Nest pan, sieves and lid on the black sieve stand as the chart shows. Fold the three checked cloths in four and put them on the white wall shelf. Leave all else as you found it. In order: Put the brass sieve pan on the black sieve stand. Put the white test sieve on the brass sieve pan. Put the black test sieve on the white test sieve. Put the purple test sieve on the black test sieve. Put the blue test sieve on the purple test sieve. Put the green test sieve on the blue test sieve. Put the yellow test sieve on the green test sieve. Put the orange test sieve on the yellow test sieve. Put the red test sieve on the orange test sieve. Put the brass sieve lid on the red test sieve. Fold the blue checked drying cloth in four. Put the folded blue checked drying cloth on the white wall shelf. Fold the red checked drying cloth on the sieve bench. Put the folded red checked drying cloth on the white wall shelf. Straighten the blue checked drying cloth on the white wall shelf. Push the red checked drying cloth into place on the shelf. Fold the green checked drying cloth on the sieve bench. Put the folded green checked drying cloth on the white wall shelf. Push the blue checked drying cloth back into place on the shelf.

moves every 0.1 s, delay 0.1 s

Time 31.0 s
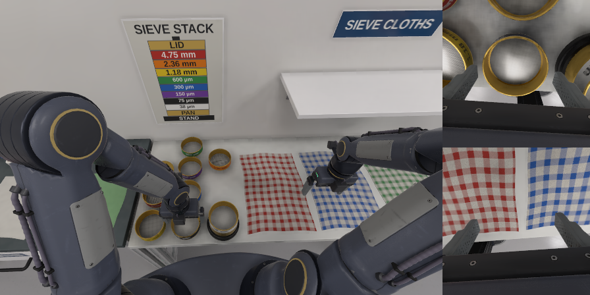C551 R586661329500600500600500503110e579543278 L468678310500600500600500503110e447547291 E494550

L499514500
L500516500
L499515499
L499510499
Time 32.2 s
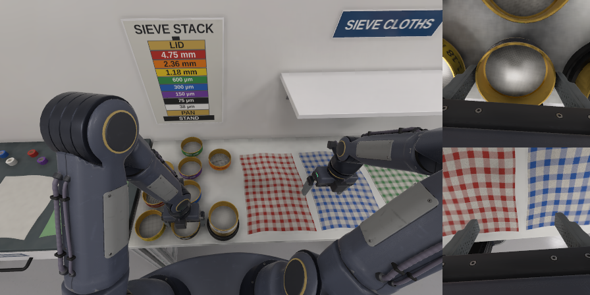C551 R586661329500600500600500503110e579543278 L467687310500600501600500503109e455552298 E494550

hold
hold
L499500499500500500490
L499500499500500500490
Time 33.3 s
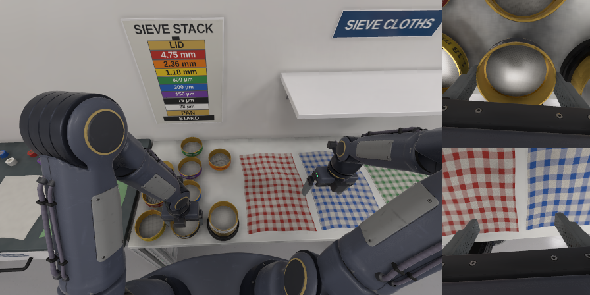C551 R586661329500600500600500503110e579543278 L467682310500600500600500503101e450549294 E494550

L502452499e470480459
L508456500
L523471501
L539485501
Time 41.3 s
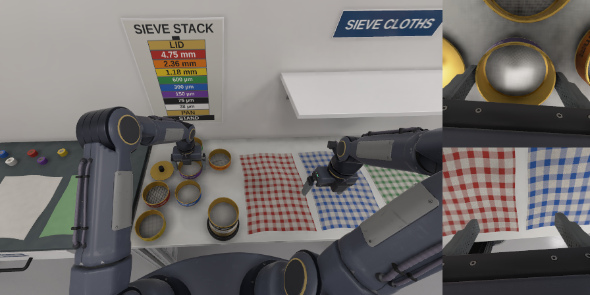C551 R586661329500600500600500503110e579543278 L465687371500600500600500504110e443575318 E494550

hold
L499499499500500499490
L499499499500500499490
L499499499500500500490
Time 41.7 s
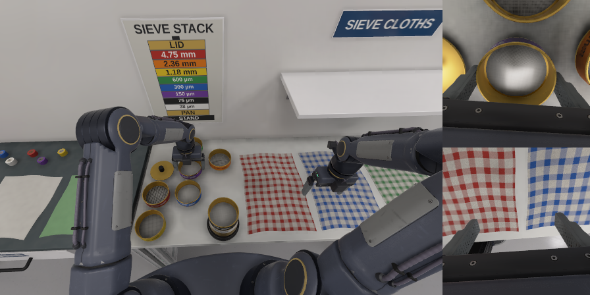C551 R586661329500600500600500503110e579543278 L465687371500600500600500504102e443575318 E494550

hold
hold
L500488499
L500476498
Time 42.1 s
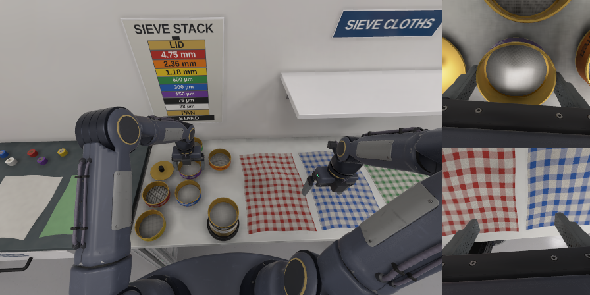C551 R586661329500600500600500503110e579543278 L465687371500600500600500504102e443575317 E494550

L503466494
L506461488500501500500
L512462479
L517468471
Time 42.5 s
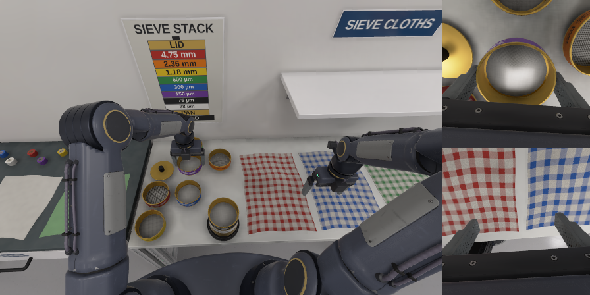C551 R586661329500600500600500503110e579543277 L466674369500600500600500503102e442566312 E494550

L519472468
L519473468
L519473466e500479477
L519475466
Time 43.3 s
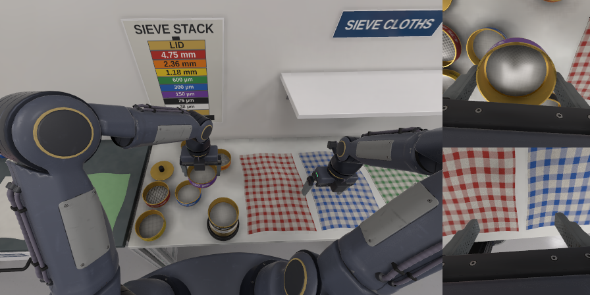C551 R586661329500600500600500503110e579543278 L485652338500600500600500503102e446545289 E494550

L524499459
L523500460
L523502460
L521504462
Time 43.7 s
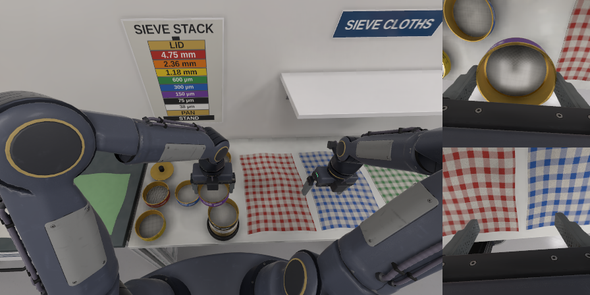C551 R586661329500600500600500503110e579543278 L494652323500600500600500503102e449543283 E494550

L513509476
L506514488
L501510496
hold
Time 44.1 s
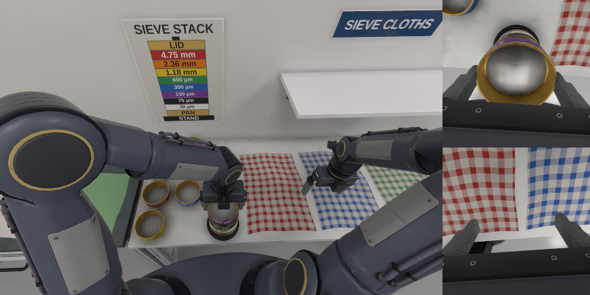C551 R586661329500600500600500503110e579543278 L501657312500600500600500503102e455542282 E494550

hold
hold
L499500500
L500502500
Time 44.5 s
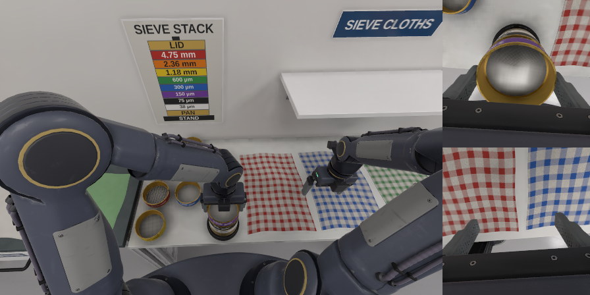C551 R586661329500600500600500503110e579543278 L501657312500600500600500503102e455542282 E494550

L500504499
L499505499
L499506499
L499505499
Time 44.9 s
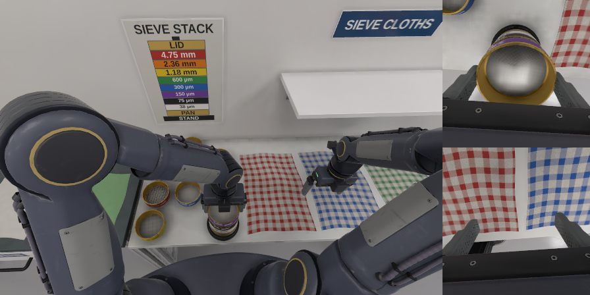C551 R586661329500600500600500503110e579543278 L501660312500600500600500503102e456543284 E494550

L499504499
L499503499
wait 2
L499502499500500499510
hold
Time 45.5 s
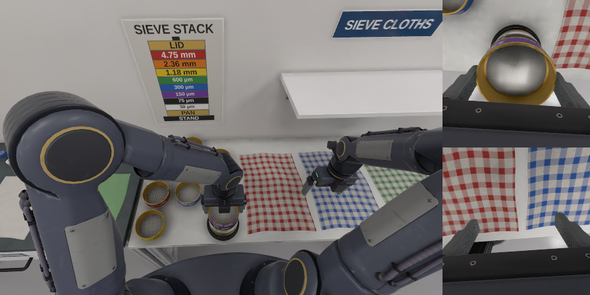C551 R586661329500600500600500503110e579543278 L501661312500600500600500503102e457544284 E494550

hold
hold
hold
hold
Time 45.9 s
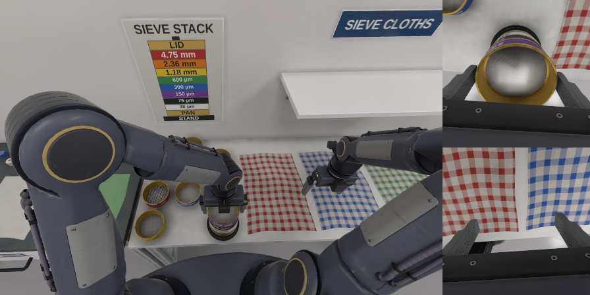C551 R586661329500600500600500503110e579543278 L501661312500600500600500503110e457544284 E494550

hold
hold
L499488499
L497476500
L488472508
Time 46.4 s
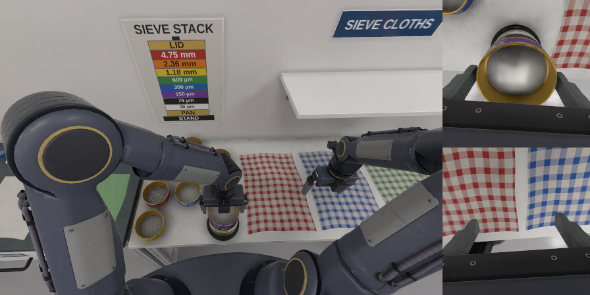C551 R586661329500600500600500503110e579543278 L501659312500600500600500503110e456543283 E494550

L477474517
L468485524
L463496528
L460501530
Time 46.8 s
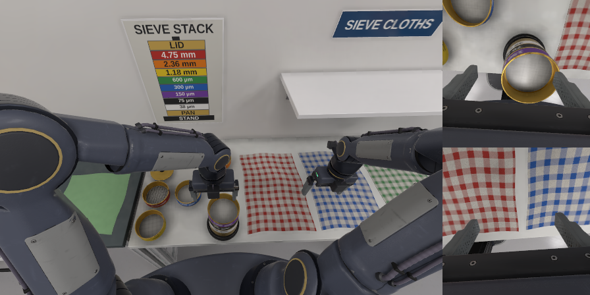C551 R586661329500600500600500503110e579543278 L492649320501600500600499503110e446541280 E494550

L460502530
L461505529
L465512527
L473526520
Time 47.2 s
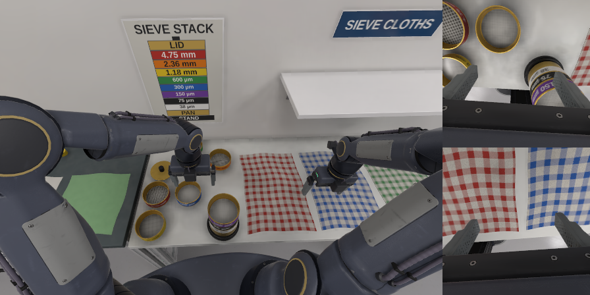C551 R586661329500600500600500503110e579543278 L475651333501600500600499503110e439543283 E494550

L484539511
L492546505
L495547503
L497538501
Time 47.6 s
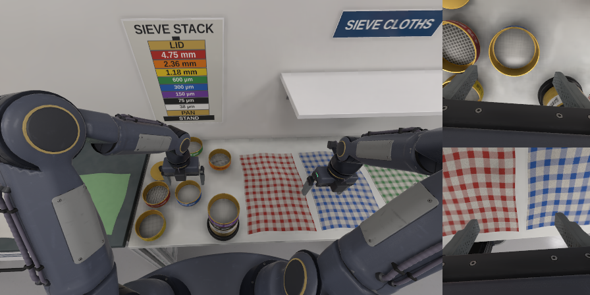C551 R586661329500600500600500503110e579543278 L467669340501600499600499503110e440552298 E494550

L498524500
L498512499
L499504499
hold
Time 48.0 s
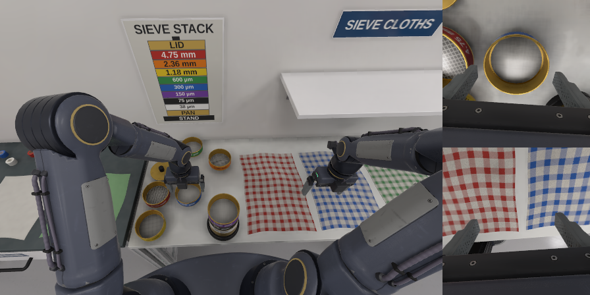C551 R586661329500600500600500503110e579543278 L466678340500600500600500503110e442556302 E494550

hold
L500503500
L500508501
L499514501
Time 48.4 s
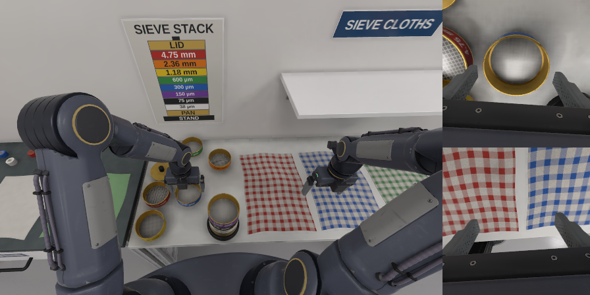C551 R586661329500600500600500503110e579543278 L466679340501600500600499503110e442556302 E494550

L499517500
L500515499
L500510499
L499504499501500500500
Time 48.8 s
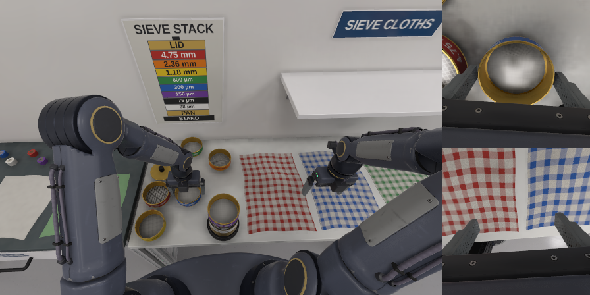C551 R586661329500600500600500503110e579543278 L466686340501600500600500503110e444560306 E494550

L499501499
hold
hold
L500499499500500500486
hold
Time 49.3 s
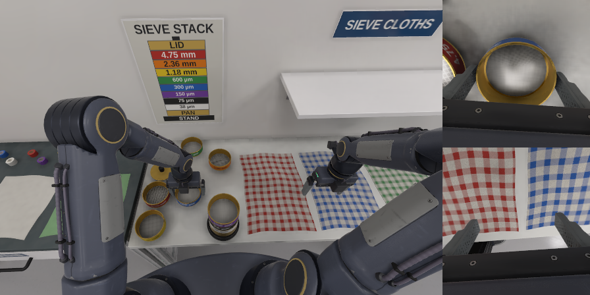C551 R586661329500600500600500503110e579543278 L466687341500600500600500503110e444561307 E494550

hold
hold
hold
hold
L499499499500500500490
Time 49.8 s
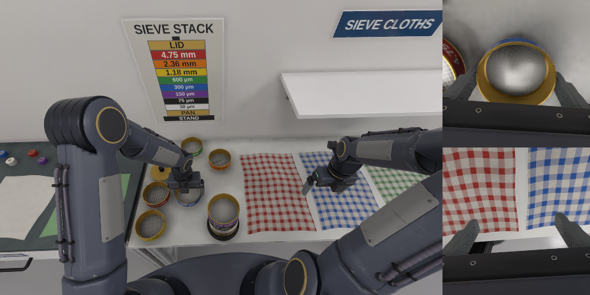C551 R586661329500600500600500503110e579543278 L466687340500600500600500503102e445561307 E494550

L499499499500500500490
L499500499500500500490
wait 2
L500488499
L500475499
L500463498
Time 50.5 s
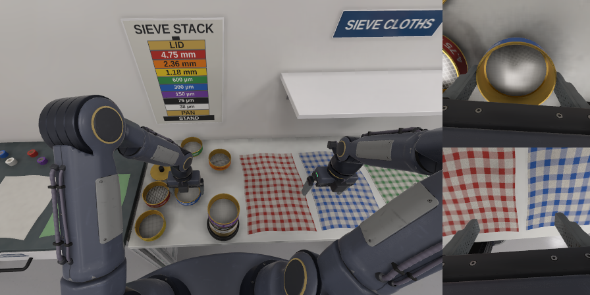C551 R586661329500600500600500503110e579543278 L466684340500600500600500503102e444560306 E494550

L501455497
L503451496
L504452495e488482472
L505452495
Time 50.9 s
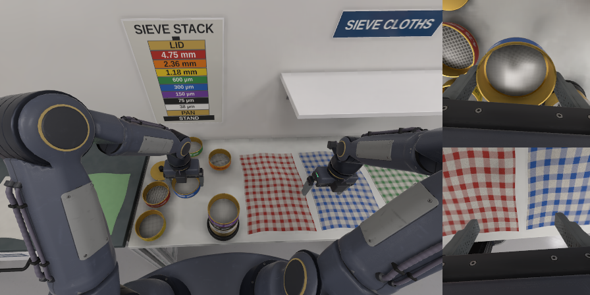C551 R586661329500600500600500503110e579543278 L467665340500600500600500503102e440550295 E494550

L507453493
L516461486
L525472479
L532484474
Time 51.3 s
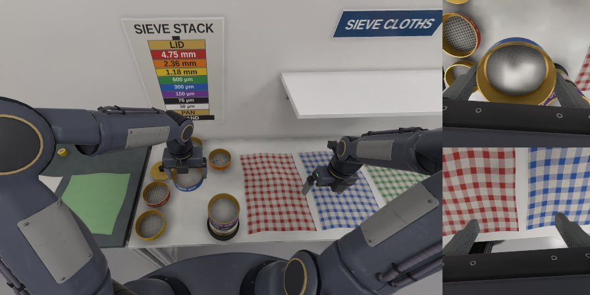C551 R586661329500600500600500503110e579543278 L474645334500600500600500503102e437542281 E494550

L535495470
L536500469
L537500469500500500500
L537502469
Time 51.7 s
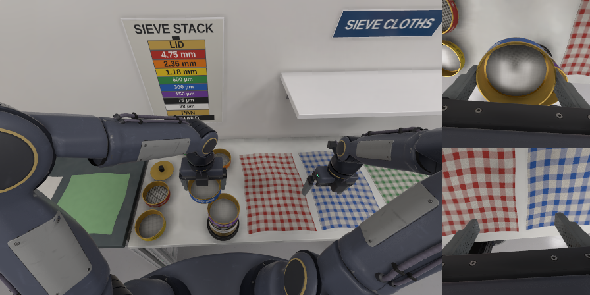C551 R586661329500600500600500503110e579543278 L488644323500600500600500503102e442540278 E494550

L534505471
L522510480
L510513490
L502509497
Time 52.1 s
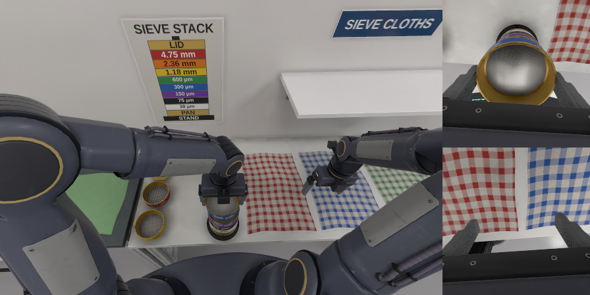C551 R586661329500600500600500503110e579543278 L501647313499600500600500503102e450540277 E494550

hold
hold
hold
hold
L499501499
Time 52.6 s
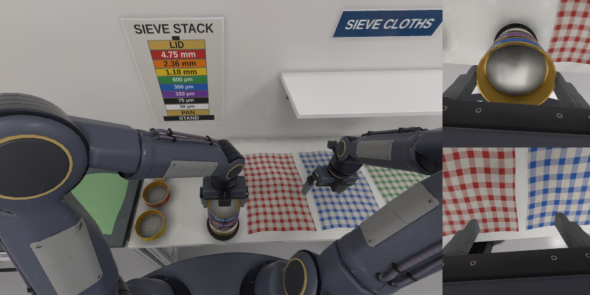C551 R586661329500600500600500503110e579543278 L501649312500600500600500503102e451540278 E494550

L499503499
L499504499
L499505499
L499506499
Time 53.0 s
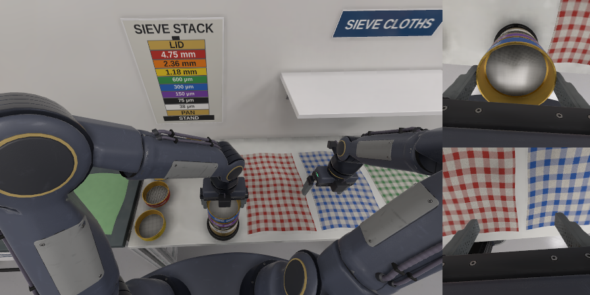C551 R586661329500600500600500503110e579543278 L501651312500600500600500503102e452541279 E494550

L499505499
L499504499
L499503499
hold
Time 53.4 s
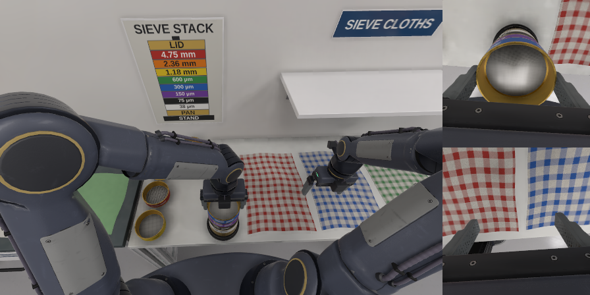C551 R586661329500600500600500503110e579543278 L501653313500600500600500503102e453541280 E494550

hold
L499503498500500500510
hold
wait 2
L499500499
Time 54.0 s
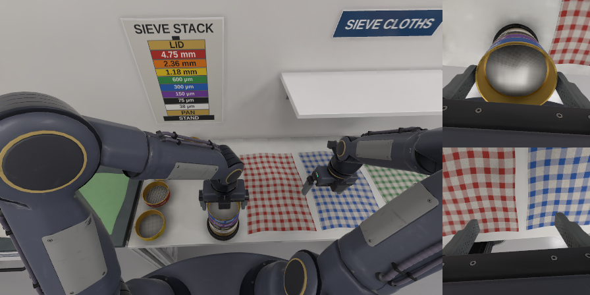C551 R586661329500600500600500503110e579543278 L501654312500600500600500503110e453541280 E494550

hold
hold
hold
L499488499
L498477501
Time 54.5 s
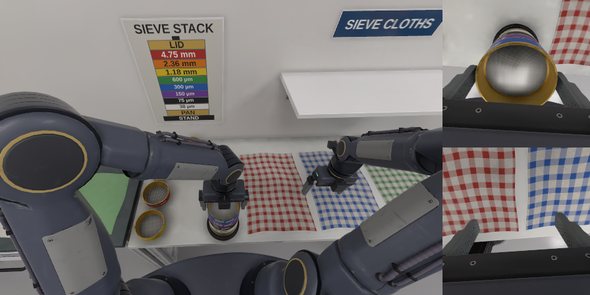C551 R586661329500600500600500503110e579543278 L501653312500600500600500503110e453541280 E494550

L495471511
L489473523
L484483534
L482495540
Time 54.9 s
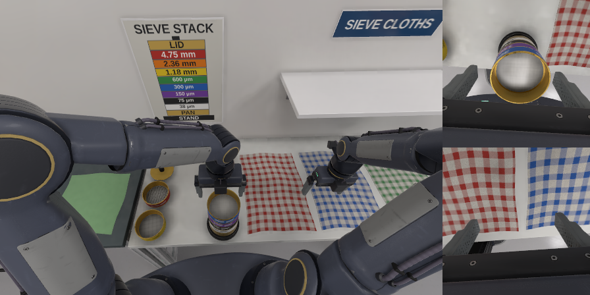C551 R586661329500600500600500503110e579543278 L497641322500600500600500503110e447540279 E494550

L481502543
L480507542
L480512541
L482516540
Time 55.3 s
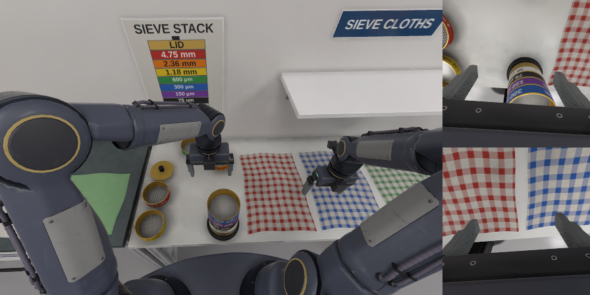C551 R586661329500600500600500503110e579543278 L489644341500600500600500503110e446545288 E494550

L483518540
L482519540
L482519540
L483518539
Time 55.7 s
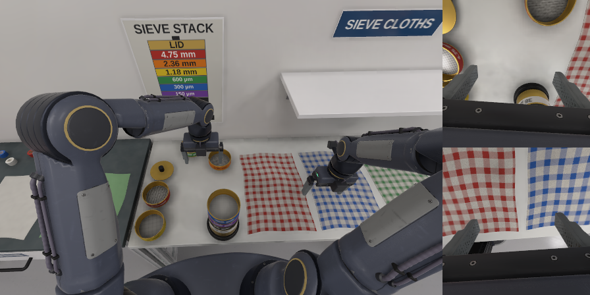C551 R586661329500600500600500503110e579543278 L482652356500600500600500503110e446552298 E494550

L483518539
L483519539
L482519540
L482519540
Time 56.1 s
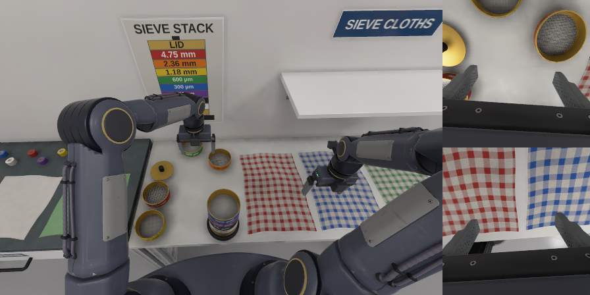C551 R586661329500600500600500503110e579543278 L475660374500600499600500503110e446563309 E494550

L483518539
L483519539
L483522538
L485525535
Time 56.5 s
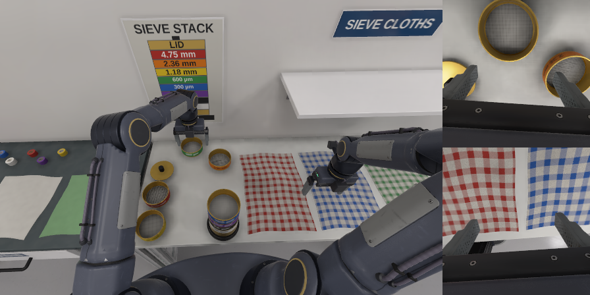C551 R586661329500600500600500503110e579543277 L467669392500600500600500503110e447580320 E494550

L490522524
L493518514
L496509506
L499502501
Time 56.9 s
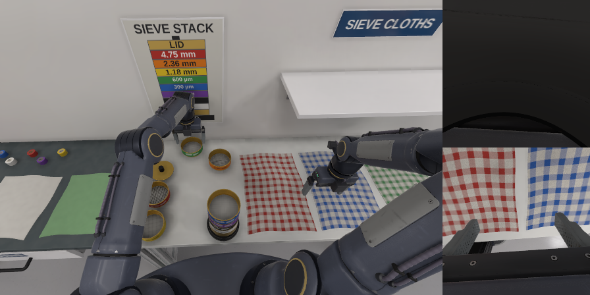C551 R586661329500600500600500503110e579543277 L463678402500600500600500503110e449599327 E494550

hold
hold
L500504498
L501509498
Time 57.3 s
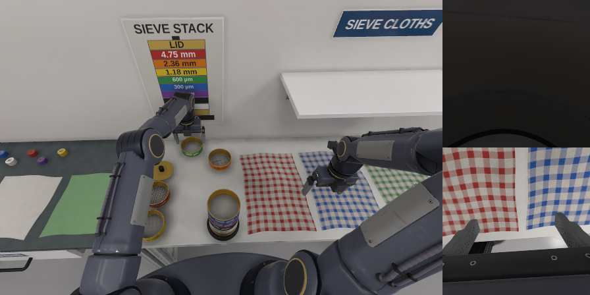C551 R586661329500600500600500503110e579543277 L463678402500600500600500503110e449599327 E494550

L501514498
L500516498
L499514498
L499510499
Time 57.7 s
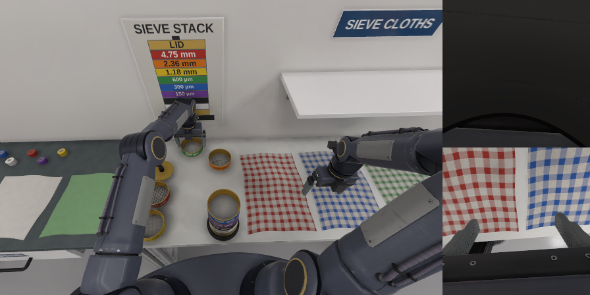C551 R586661329500600500600500503110e579543277 L464686401500600500600500503110e449603328 E494550

L499504499
hold
hold
L499500499500500500486
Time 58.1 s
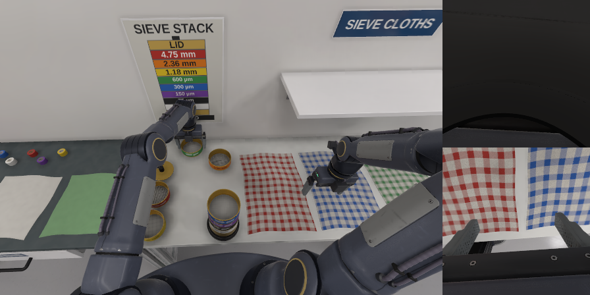C551 R586661329500600500600500503110e579543277 L464687401500600500600500503110e449604328 E494550

hold
hold
hold
hold
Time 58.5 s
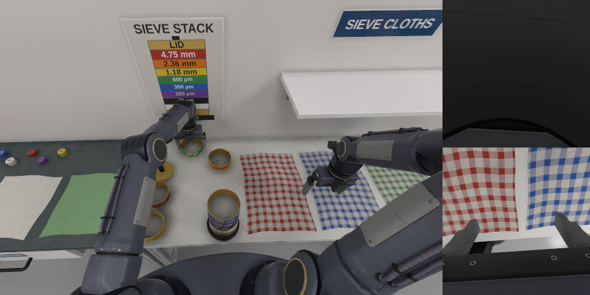C551 R586661329500600500600500503110e579543277 L464687401500600500600500503102e449604328 E494550

hold
L500498498500500500490
L500498498500500500490
L499499499500500500490
L499499499
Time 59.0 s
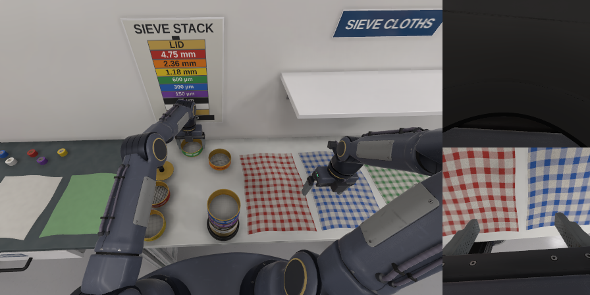C551 R586661329500600500600500503110e579543277 L464687401500600500600500503102e449604328 E494550

hold
hold
L499487499
L500474498
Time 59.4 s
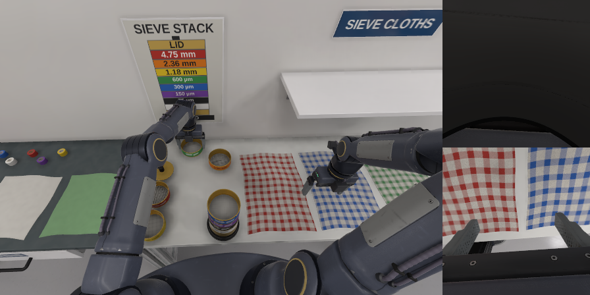C551 R586661329500600500600500503110e579543277 L464687401500600500600500503102e449604328 E494550

L503462491
L506458482
L510459472
L514466463
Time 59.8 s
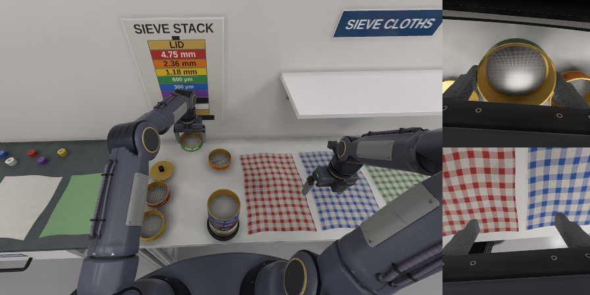C551 R586661329500600500600500503110e579543277 L467669395500600500600500503102e448584322 E494550

L515470460e494455477
L515471459
L515472460
L516471460
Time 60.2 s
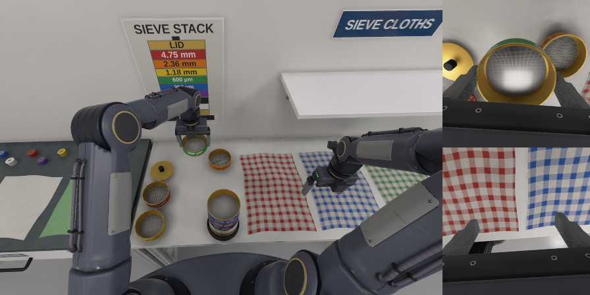C551 R586661329500600500600500503110e579543278 L473657377500600500600500503102e446565311 E494550

L516471460
L515472460
L516471459
L516473459
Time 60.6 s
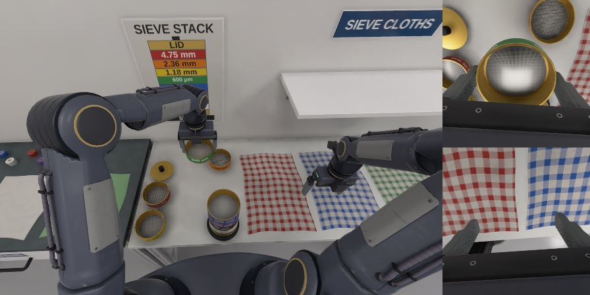C551 R586661329500600500600500503110e579543278 L480646362500600500600500503102e445555301 E494550

L517477458
L518482455
L518490454
L519496454
